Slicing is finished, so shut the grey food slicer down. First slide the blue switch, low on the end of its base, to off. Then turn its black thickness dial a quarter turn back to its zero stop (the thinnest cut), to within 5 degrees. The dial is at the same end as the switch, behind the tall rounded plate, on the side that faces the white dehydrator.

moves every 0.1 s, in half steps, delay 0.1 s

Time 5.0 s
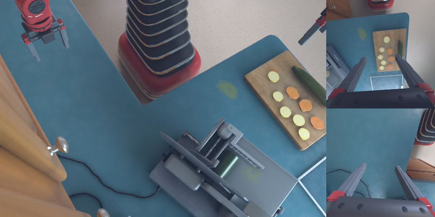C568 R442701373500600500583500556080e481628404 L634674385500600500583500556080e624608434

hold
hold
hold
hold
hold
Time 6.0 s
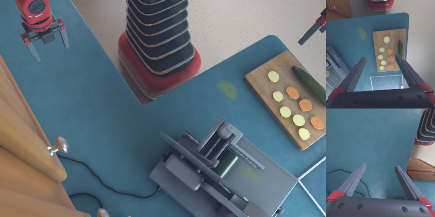C568 R442701373500600500583500556080e481628404 L634674385500600500583500556080e624608434

hold
hold
hold
hold
hold
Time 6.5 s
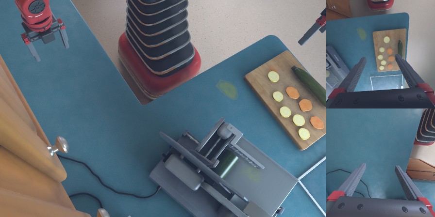C568 R442701373500600500583500556080e481628404 L634674385500600500583500556080e624608434

hold
hold
hold
hold
hold
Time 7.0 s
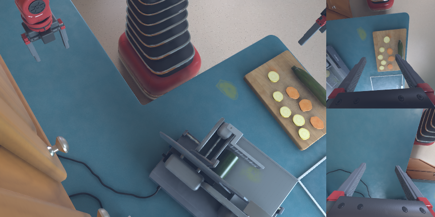C568 R442701373500600500583500556080e481628404 L634674385500600500583500556080e624608434

hold
hold
hold
hold
hold
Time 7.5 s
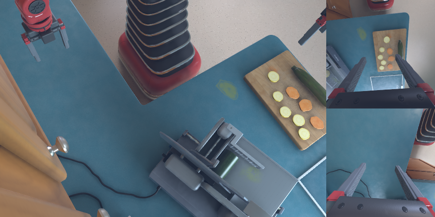C568 R442701373500600500583500556080e481628404 L634674385500600500583500556080e624608434

hold
hold
hold
hold
hold
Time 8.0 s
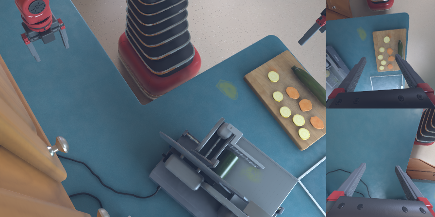C568 R442701373500600500583500556080e481628404 L634674385500600500583500556080e624608434

hold
hold
hold
hold
hold
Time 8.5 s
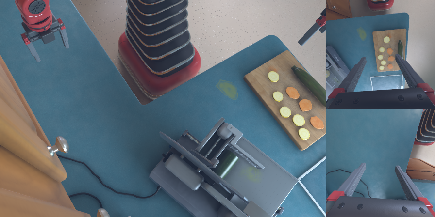C568 R442701373500600500583500556080e481628404 L634674385500600500583500556080e624608434

hold
hold
hold
hold
hold
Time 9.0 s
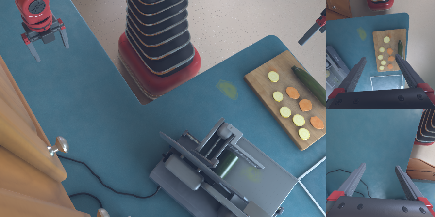C568 R442701373500600500583500556080e481628404 L634674385500600500583500556080e624608434

hold
hold
hold
hold
hold
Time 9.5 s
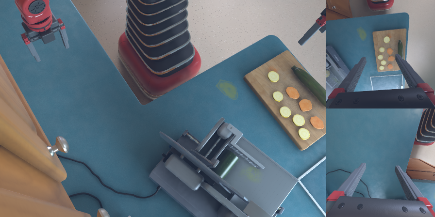C568 R442701373500600500583500556080e481628404 L634674385500600500583500556080e624608434

hold
hold
hold
hold
hold
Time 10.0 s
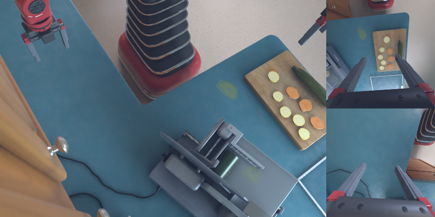C568 R442701373500600500583500556080e481628404 L634674385500600500583500556080e624608434

hold
hold
hold
hold
hold
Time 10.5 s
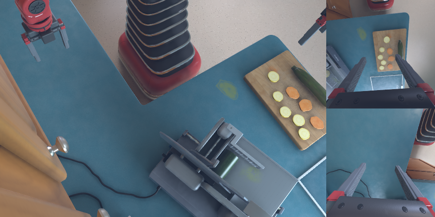C568 R442701373500600500583500556080e481628404 L634674385500600500583500556080e624608434

hold
hold
hold
hold
hold
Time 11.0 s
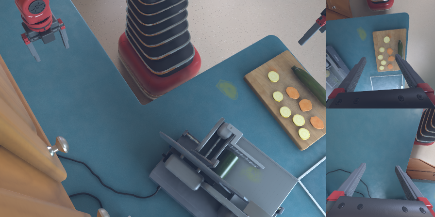C568 R442701373500600500583500556080e481628404 L634674385500600500583500556080e624608434

hold
hold
hold
hold
hold
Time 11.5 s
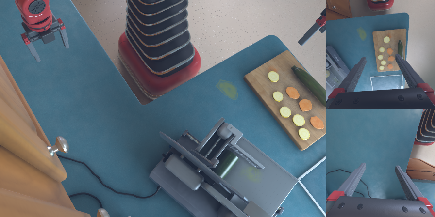C568 R442701373500600500583500556080e481628404 L634674385500600500583500556080e624608434

hold
hold
hold
hold
hold
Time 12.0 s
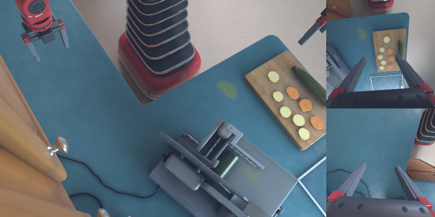C568 R442701373500600500583500556080e481628404 L634674385500600500583500556080e624608434

hold
hold
hold
hold
hold
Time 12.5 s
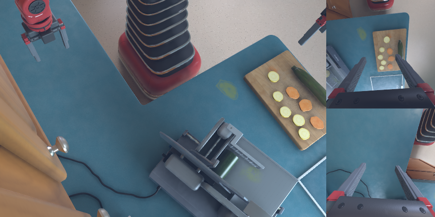C568 R442701373500600500583500556080e481628404 L634674385500600500583500556080e624608434

hold
hold
hold
hold
hold
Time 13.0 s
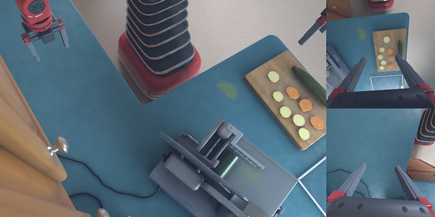C568 R442701373500600500583500556080e481628404 L634674385500600500583500556080e624608434

hold
hold
hold
hold
hold
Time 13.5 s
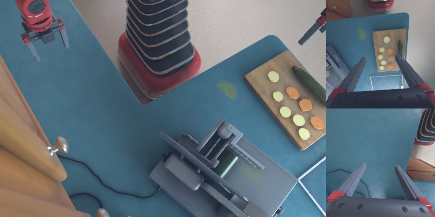C568 R442701373500600500583500556080e481628404 L634674385500600500583500556080e624608434

hold
hold
hold
hold
hold
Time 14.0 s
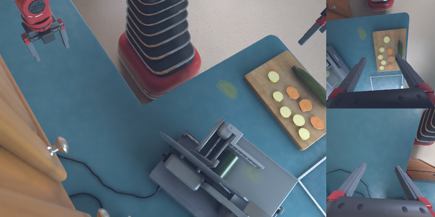C568 R442701373500600500583500556080e481628404 L634674385500600500583500556080e624608434

hold
hold
hold
hold
hold
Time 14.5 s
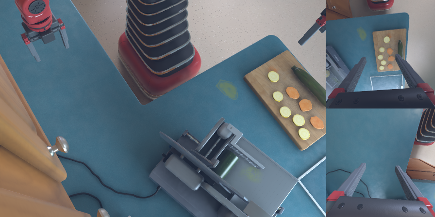C568 R442701373500600500583500556080e481628404 L634674385500600500583500556080e624608434

hold
hold
hold
hold
hold
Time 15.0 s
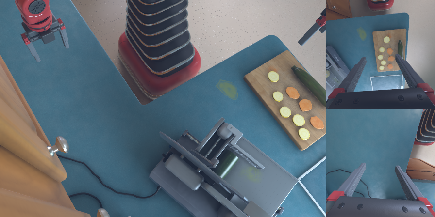C568 R442701373500600500583500556080e481628404 L634674385500600500583500556080e624608434

hold
hold
hold
hold
hold
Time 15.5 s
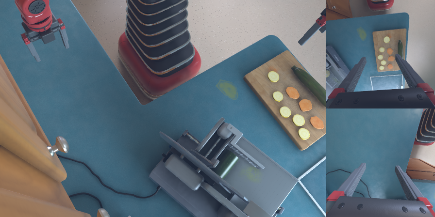C568 R442701373500600500583500556080e481628404 L634674385500600500583500556080e624608434

hold
hold
hold
hold
hold
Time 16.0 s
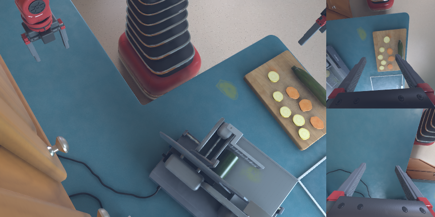C568 R442701373500600500583500556080e481628404 L634674385500600500583500556080e624608434

hold
hold
hold
hold
hold
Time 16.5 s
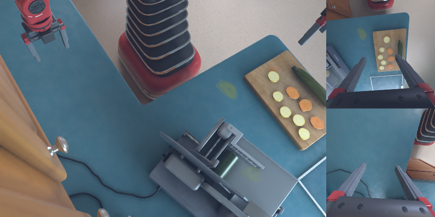C568 R442701373500600500583500556080e481628404 L634674385500600500583500556080e624608434

hold
hold
hold
hold
hold
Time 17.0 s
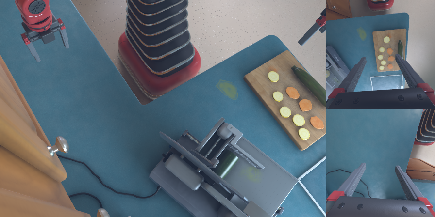C568 R442701373500600500583500556080e481628404 L634674385500600500583500556080e624608434

hold
hold
hold
hold
hold
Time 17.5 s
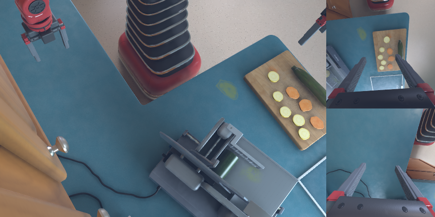C568 R442701373500600500583500556080e481628404 L634674385500600500583500556080e624608434

hold
hold
hold
hold
hold
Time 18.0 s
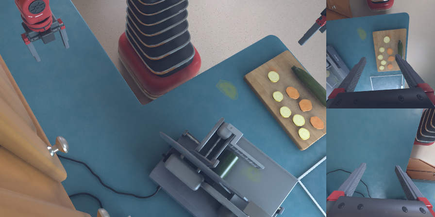C568 R442701373500600500583500556080e481628404 L634674385500600500583500556080e624608434

hold
hold
hold
hold
hold
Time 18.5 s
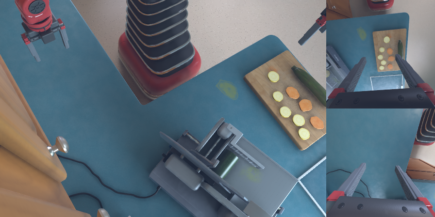C568 R442701373500600500583500556080e481628404 L634674385500600500583500556080e624608434

hold
hold
hold
hold
hold
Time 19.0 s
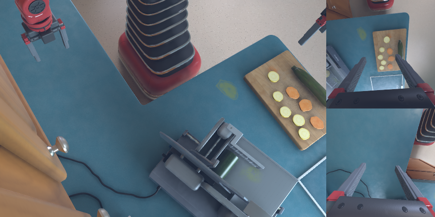C568 R442701373500600500583500556080e481628404 L634674385500600500583500556080e624608434

hold
hold
hold
hold
hold
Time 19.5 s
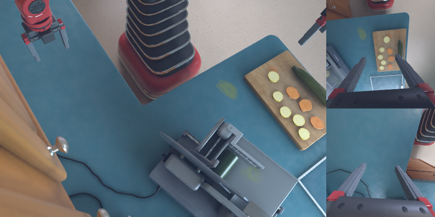C568 R442701373500600500583500556080e481628404 L634674385500600500583500556080e624608434

hold
hold
hold
hold
hold
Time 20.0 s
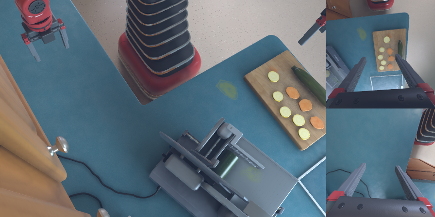C568 R442701373500600500583500556080e481628404 L634674385500600500583500556080e624608434

hold
hold
hold
hold
hold
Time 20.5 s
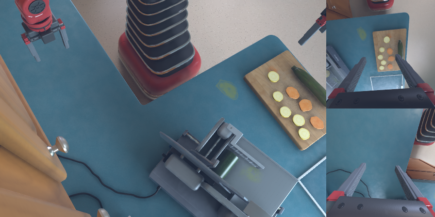C568 R442701373500600500583500556080e481628404 L634674385500600500583500556080e624608434

hold
hold
hold
hold
hold
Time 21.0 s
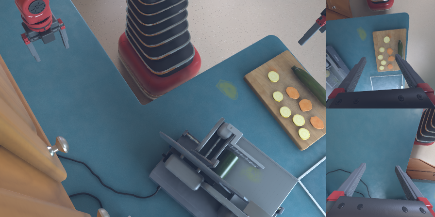C568 R442701373500600500583500556080e481628404 L634674385500600500583500556080e624608434

hold
hold
hold
hold
hold
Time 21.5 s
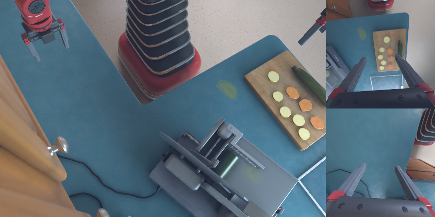C568 R442701373500600500583500556080e481628404 L634674385500600500583500556080e624608434

hold
hold
hold
hold
hold
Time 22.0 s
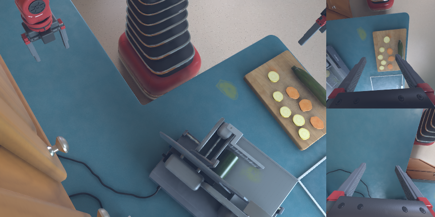C568 R442701373500600500583500556080e481628404 L634674385500600500583500556080e624608434

hold
hold
hold
hold
hold
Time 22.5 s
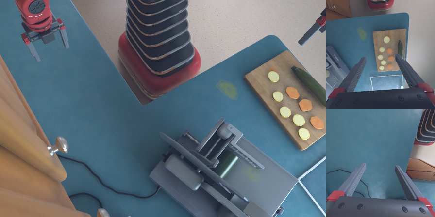C568 R442701373500600500583500556080e481628404 L634674385500600500583500556080e624608434

hold
hold
hold
hold
hold
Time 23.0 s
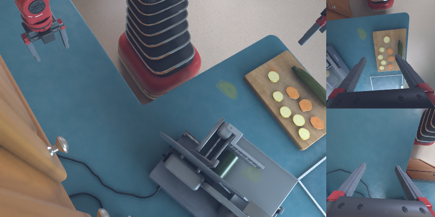C568 R442701373500600500583500556080e481628404 L634674385500600500583500556080e624608434

hold
hold
hold
hold
hold
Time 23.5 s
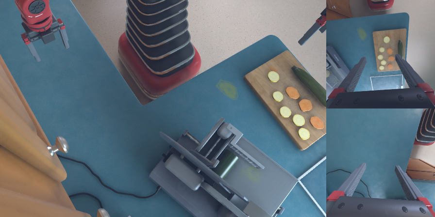C568 R442701373500600500583500556080e481628404 L634674385500600500583500556080e624608434

hold
hold
hold
hold
hold
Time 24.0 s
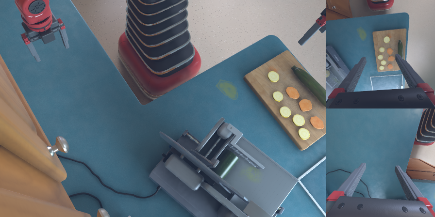C568 R442701373500600500583500556080e481628404 L634674385500600500583500556080e624608434

hold
hold
R517500485495498497500
R534504464488498493460
R564508436478496485460e514508492
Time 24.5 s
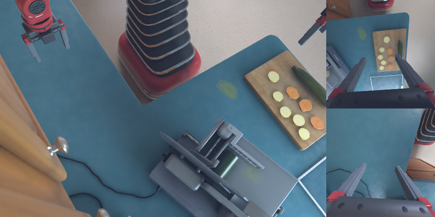C568 R443701372501600499583500556080e481628404 L634674385500600500583500556080e624608434

R584510418472496480460e521512494
R598508408469494477460e525524491 Le502502501
R605500404467492476460e527514493
R608492408467492476469e527518493 Le504508501
R611484411466490474500e528522495
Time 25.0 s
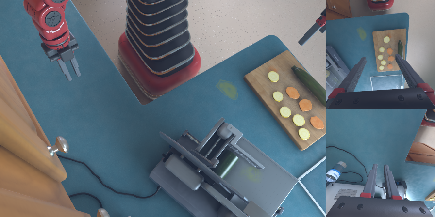C568 R464703352518596477580500560003e486631402 L634674385500600500583500556080e623608434

R613476417466490474500e530520496
R616468422466488474500e530512494 Le502500501
R618460428468488473500e534512495
R618454436470488473500e532508496
R622448445470486473500e532516498
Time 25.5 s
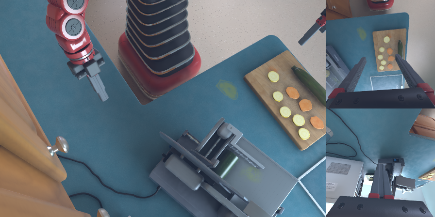C568 R485697336535585460575500566000e492633402 L634674385500600500583500556080e624609434

R622442454470484473500e534508497 Le498502501
R621436464470482473500e535508501
R620432471472482472500e535510499 Le505500503
R603436481477486475500e526526504
R578450490482488480500e516548504 Le504506501
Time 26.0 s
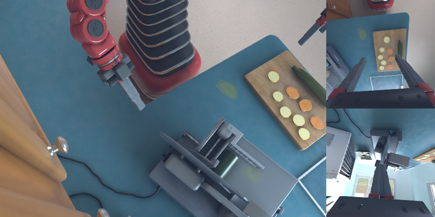C568 R511685326556566450567500575000e500635402 L634674385500600500583500556080e623608434

R545468497e503544503
R519486503 Le506514500
hold
R501496504499498498500
hold
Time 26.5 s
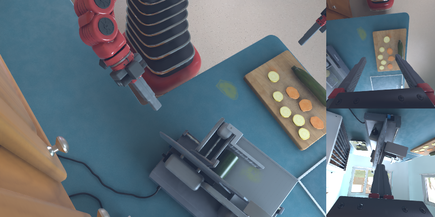C568 R519680325562559449564500577000e502642403 L634674385500600500583500556080e624609434

hold
hold
hold
R501498504
hold
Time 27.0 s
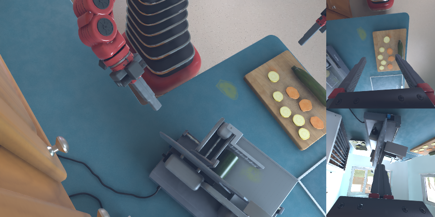C568 R519680325563559449563500578000e501642403 L634674385500600500583500556080e624608434

hold
hold
hold
R501500504e501506498 L500502508e502508501
R501508504e501514498 L500512508e502516501
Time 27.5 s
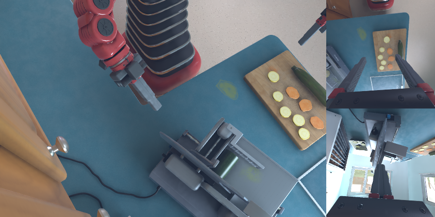C568 R519680325563559449563500578000e501642403 L634674385500600500583500556080e624608434

R501520504e501526498 L500524508e502528501
R501534504e501538498 L500536508e500540500
R501546504e501548498 L500546508e504554499
R501554504e501552498 L500554508e508574500
R501550504e501550498 L500556508e508572500
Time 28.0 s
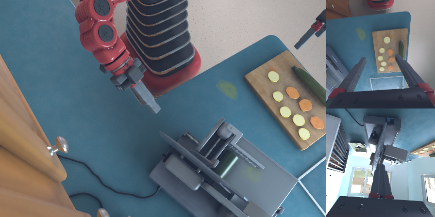C568 R519687325563559449563500578000e501647403 L634681385500600500583500556080e624614434

R501544504e501546496 L500550508e504556499
R501538504e501544496 L500542508e500536500
R499540504e501546496 L500542506e498532499
R501542504e501548496 L500542506e498534499
R501540504e501546498 L499540504e498530499
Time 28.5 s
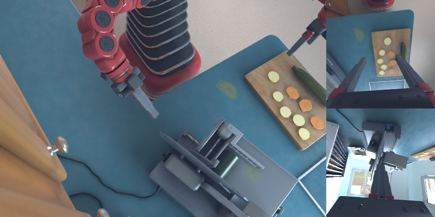C568 R519698325563559449563500578000e501657403 L634692386500600500583500556080e625629434

R501536504e501542496 L500538506e500528500
R501536504e501542496 L500538506e500530500
R501536504e501542496 L502538506e498528501
R501540502e501544496 L502540506e498532499
R501542502e501544496 L499542504e498534501
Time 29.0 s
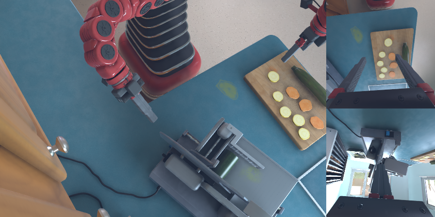C568 R519708325563559449563500578000e501669403 L634702386500600500583500556080e625639434

R501544502e501546496 L500546506e500540500
R501542504e501546498 L500544506e500538500
R501542504e501548498 L502544506e500536500
R501542504e501546498 L502542506e498536499
R501540504e501546498 L501542504e498532499
